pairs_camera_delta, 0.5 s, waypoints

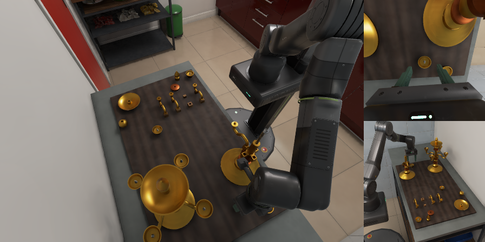R 206 262 572, 4 54 84, 90 -39 20, 64. Base. Camera 1581, -4 -54 -84

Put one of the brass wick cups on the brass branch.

position x=+2 y=+24 z=+42 rotation rx=+0.0 ry=+0.0 rz=+0.0 | base forward=+0 left=+0 turn_left=+0.0
